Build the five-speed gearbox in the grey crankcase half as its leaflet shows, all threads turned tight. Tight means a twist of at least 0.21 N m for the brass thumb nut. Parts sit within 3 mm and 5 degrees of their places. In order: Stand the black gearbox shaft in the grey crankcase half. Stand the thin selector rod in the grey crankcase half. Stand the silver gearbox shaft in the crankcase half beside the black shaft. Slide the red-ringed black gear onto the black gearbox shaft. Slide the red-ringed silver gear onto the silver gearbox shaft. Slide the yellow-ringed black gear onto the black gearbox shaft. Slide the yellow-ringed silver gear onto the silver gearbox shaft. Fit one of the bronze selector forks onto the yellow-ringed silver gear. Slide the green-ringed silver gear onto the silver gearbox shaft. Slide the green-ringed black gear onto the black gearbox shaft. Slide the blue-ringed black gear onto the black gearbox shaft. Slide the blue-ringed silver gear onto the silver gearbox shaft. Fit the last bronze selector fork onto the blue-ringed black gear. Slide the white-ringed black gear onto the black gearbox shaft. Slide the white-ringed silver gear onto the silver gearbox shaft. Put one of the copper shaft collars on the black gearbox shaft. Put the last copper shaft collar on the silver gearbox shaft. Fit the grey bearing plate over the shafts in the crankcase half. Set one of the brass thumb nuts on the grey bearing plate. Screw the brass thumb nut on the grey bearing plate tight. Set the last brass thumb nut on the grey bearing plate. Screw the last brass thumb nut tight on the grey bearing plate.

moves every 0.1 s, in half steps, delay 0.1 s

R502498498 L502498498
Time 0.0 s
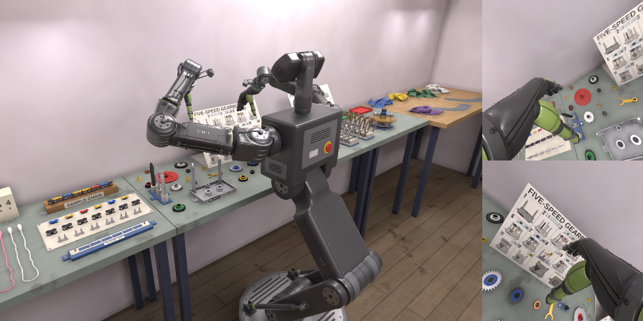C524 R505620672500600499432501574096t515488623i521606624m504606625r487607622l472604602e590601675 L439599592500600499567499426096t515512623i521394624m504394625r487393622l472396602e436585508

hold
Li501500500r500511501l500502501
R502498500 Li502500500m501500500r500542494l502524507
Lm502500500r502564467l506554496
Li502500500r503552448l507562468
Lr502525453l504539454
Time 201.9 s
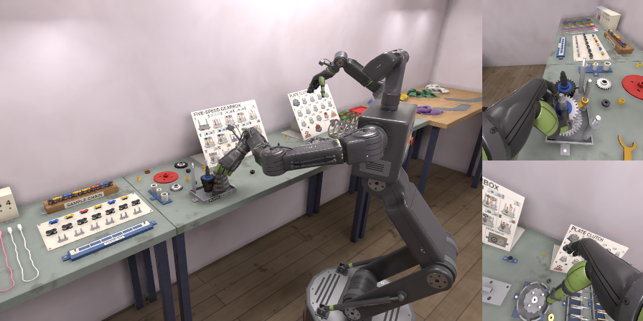C524 R600607712484598492452500588096t515488623i521606624m504606625r487607622l472604602e684601689 L475665586458587526552500586011t519471607i518436609m506455563r490457556l478458550e528620522

Lt499508499i499492499m500501503r500501502l500501501
Li499493499m500501506r500502506l501502505
Lt498502499i499496499m500500507r500501504l500501504
Li499500500m500500506r500503504l501502504
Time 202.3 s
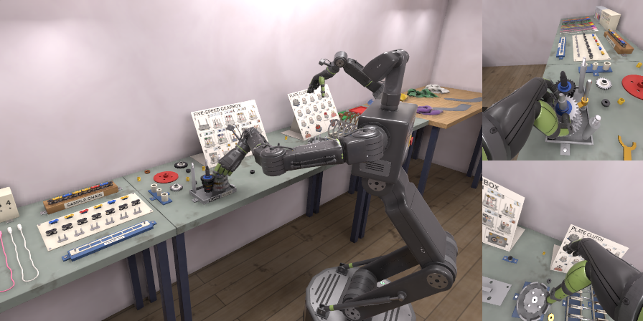C524 R600607712484598492452500588096t515488623i521606624m504606625r487607622l472604602e684601689 L475665586458587526552500586021t518479606i518429608m506456565r490458558l478459552e528620522

Lm500500506r500501505l500501504
Ll501501504
Ll501500504
Lr500500502l501500502
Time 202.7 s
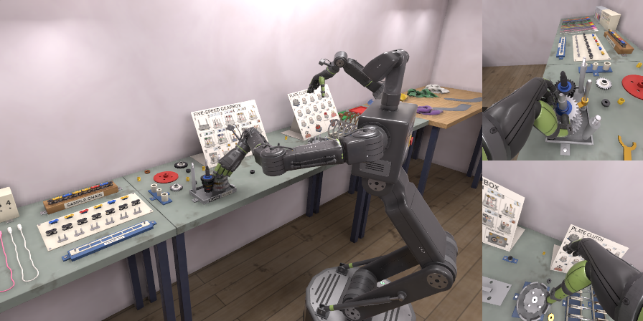C524 R600607711484598492452500588096t515488623i521606624m504606625r487607622l472604602e684601689 L475665586458587526552500586021t517478606i517429608m506456573r490460564l478461557e528620522

Lr500500501l500500501
hold
L500500498
L500500496i500500499
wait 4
Ri501500500r500492501l500499501 Li500500501
Ri502500500m501500500r500462496l502480507
Rm502500500r502437471l505448499
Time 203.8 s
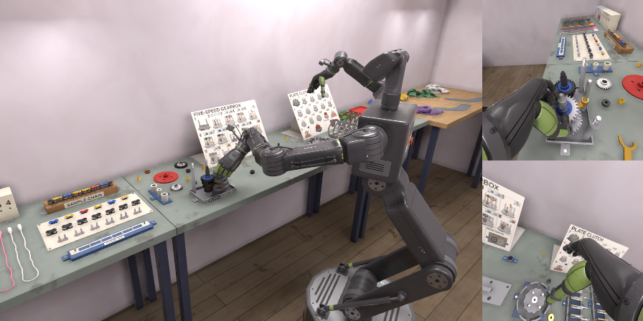C524 R600607712484598492452500588096t515488623i521606624m504606625r487605622l472604602e684601689 L475665586458587526552500586021t517478606i517429607m506456574r490460566l478461560e528620522

Ri502500500m502500500r502445450l507437471
Rr502472451l505457452 L500500498
Rr501495472
Rl501500484
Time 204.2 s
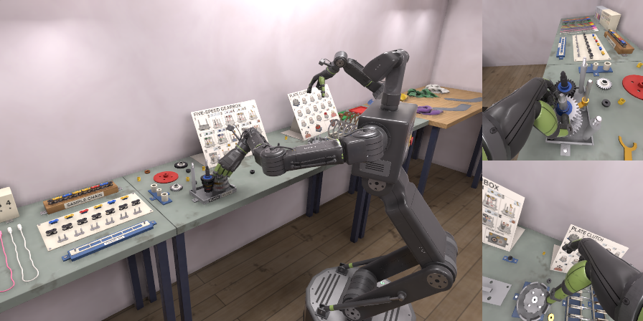C524 R600607711484598492452500588096t515488623i524605624m506606625r490540577l479538579e684601689 L475665586458587526552500586020t517478606i517429608m506456574r490460566l478461560e528620522

Rr500501497l501500498
R493496488500504500500t500511501i500485501m500488500r500500498l500500497 L502490498
R483494475502510498500t500512501 L502472498e496480502
R468504455502514496500t500513501i500487500m500488500 L500450498
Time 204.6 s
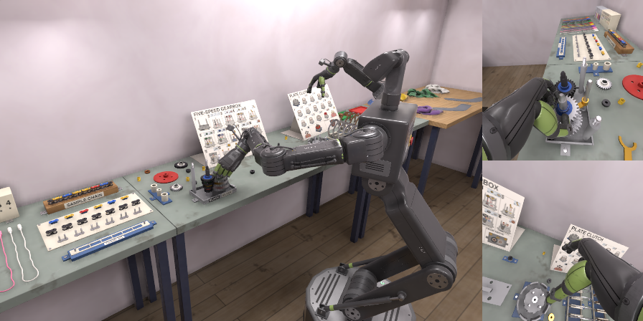C524 R600607711484598492453500588096t515490624i524602625m506604625r490541567l479538562e684601689 L475665586458587525552500586020t517478606i517429608m506456574r490460566l478461560e528620522

R453526438502516496500t500512500i500490500m500488500 L500436496
R447546430502516498500t500513500i500488500m500488500 L500424496500504498500
R447554430502516498500t500512500i500488500m500488500 L500408494498510496500
R457554442500514498500t500511500i500489500m500488500 L503398484496518494500e497448472
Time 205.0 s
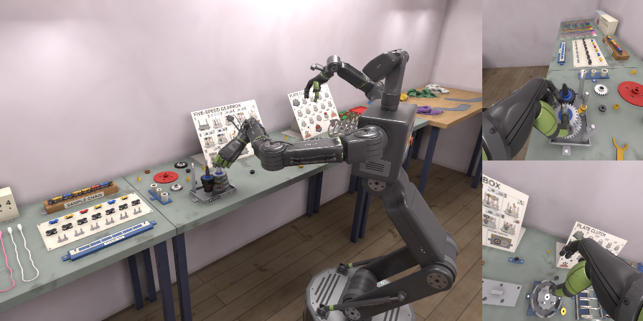C524 R591612700486599495463500593063t515507624i524584626m506587625r490540566l478539560e674601691 L474652586458587526553500585020t517478606i517429608m506456574r490460566l478461560e527613521

R470550459500514498500t500511500i500495500m500488500 L507396468496528494500e498448450
R485534477500510498500t500509500i500495500m500495500 L512404447494534492500e505452428
R495512486t500502500i500497500m500495500e490502500 L515414431492536492500
Rt500502500e500496500 L517426421492534492500
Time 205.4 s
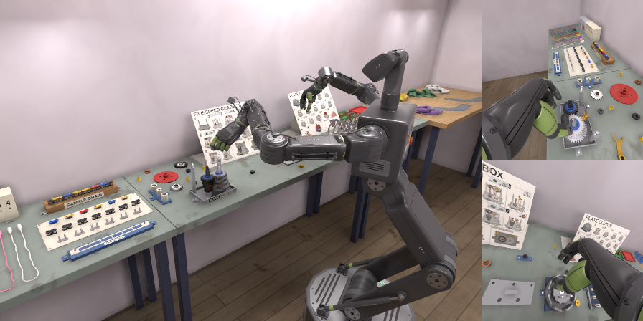C524 R583623691487599496473500596039t515520624i524574626m506573625r490540566l478539560e665604692 L476631580468590530568500574020t517478606i517429608m506456574r490460566l478461560e527603511

R502496498t500505499i500497499m500495499r500500499 L518432413492534492500
Rt500502500i500499500m500499500r501500500 L520444407492534492500
Rr501500500 L522448405492534494500
Rr500500501 L522454403490532494500
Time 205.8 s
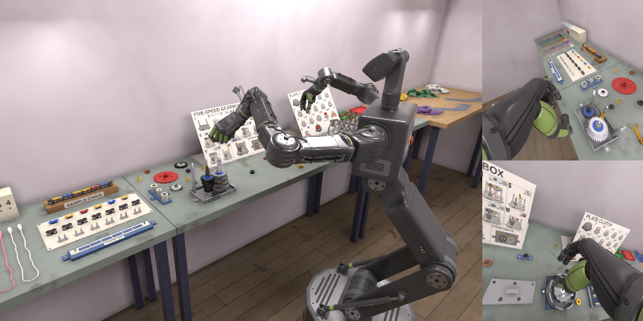C524 R584623690487599496473500596031t515524624i524570625m506570625r490540566l478539560e665603692 L480617562481593530584500554020t517478606i517429608m506456574r490460566l478461560e532597491

Rr499500500 L524460403490534494500
L522466407490536496500
L520472413488536497500
L519480427488534497500
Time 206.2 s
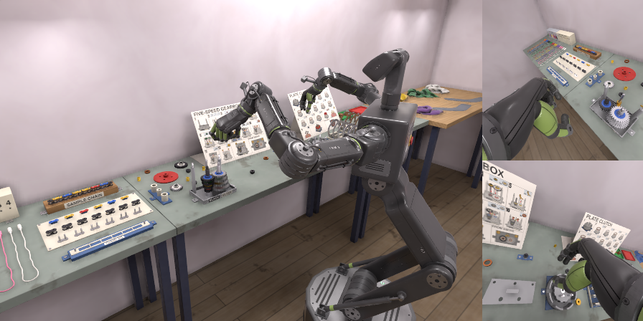C524 R583623690487599496473500596033t515522624i524571626m506571625r490540566l478539560e665603692 L485608541491596527595500531020t517478606i517429608m506456574r490460566l478461560e541597473

L516488443488534499500
L510498462490532498500
L505504480492526498500
L504504492494518500500
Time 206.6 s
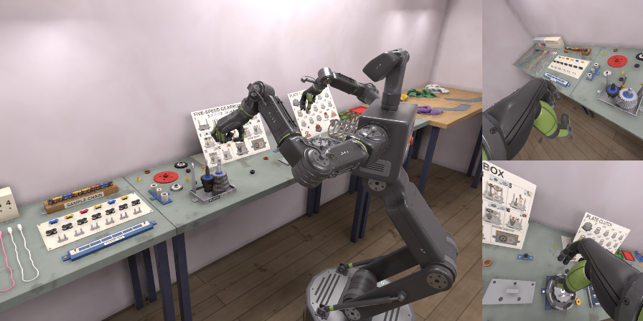C524 R583623690487599496473500596033t515522624i524571626m506571625r490540566l478539560e665603692 L488606528499598520600500506020t517478606i517429608m506456574r490460566l478461560e548599464

hold
hold
hold
L502498498
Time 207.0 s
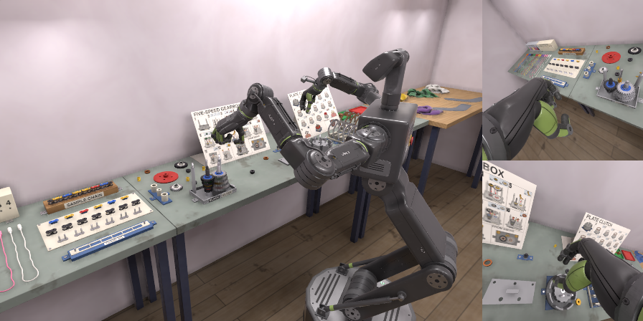C524 R583623690487599496473500596033t515522624i524571626m506571625r490540566l478539560e664603692 L488607527500598518600500498020t517478606i517429608m506456574r490460566l478461560e549599463

hold
R504498502
hold
hold
hold
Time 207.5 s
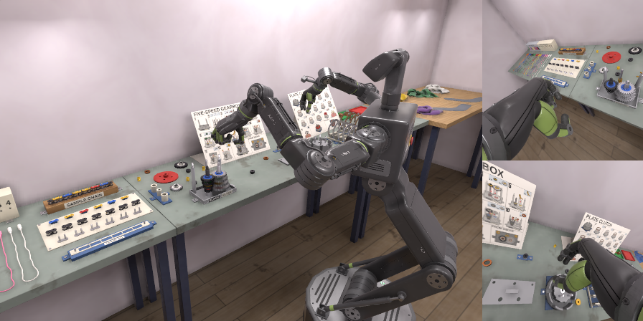C524 R584623690487599496473500596033t515522624i524571626m506571625r490540566l478539560e665603692 L488607527500598518600500498020t517478606i517429608m506456574r490460566l478461560e550599463

B501502499
B504508495
B509517490
R496498496 B515526484
B520535479
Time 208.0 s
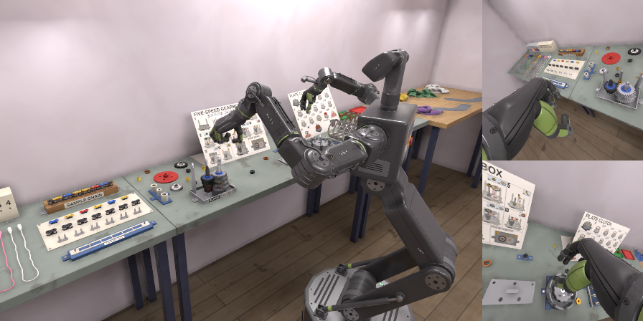C524 R584623690487599496474500597033t515522624i524571626m506571625r490540566l478539560e663603690 L485606528500598518600501497020t517478606i517429608m506456574r490460566l478461560e545599462

B524542475
B527548472
B530553469
L502498502 B532556466
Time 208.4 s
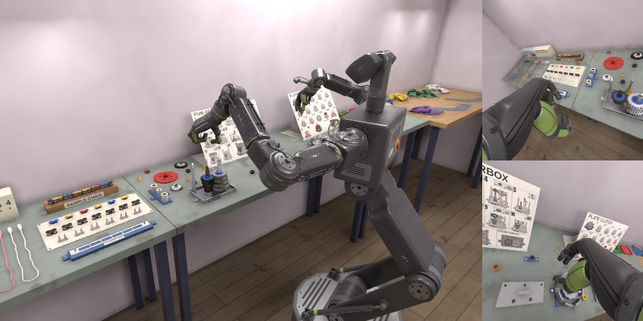C524 R574623684487599497481500598033t515522624i524571626m506571625r490540566l478539560e655603678 L465607529502598518599500490020t517478606i517429608m506456574r490460566l478461560e521599460

B534558464
B534559464
B534559464
B533557465
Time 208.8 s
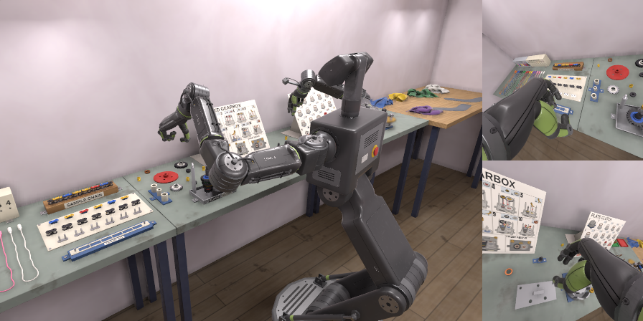C524 R562623677487599499491500600033t515522624i524571626m506571625r490540566l478539560e642603663 L437607535504598517598500479020t517478606i517429608m506456574r490460566l478461560e485599460

B531554467
B528550471
B525544474
B521537477
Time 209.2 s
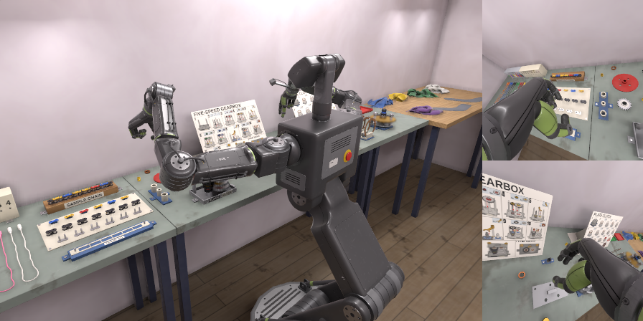C524 R549623672487599500501500600033t515522624i524571626m506571625r490540566l478539560e628603650 L411607542506598517595500470020t517478606i517429608m506456574r490460566l478461560e452599464

B516529482
B511521488
B507512493
hold
